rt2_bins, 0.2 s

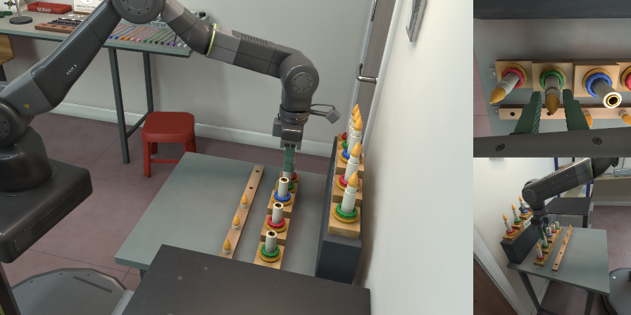R 295 -632 119, 0 0 -100, -98 -21 0, 27. Base. Camera -545 -816 680, 78 30 -54, 38 -93 4

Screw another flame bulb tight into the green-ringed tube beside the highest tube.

0 128 128 128 128 128 129 193 128 128 128
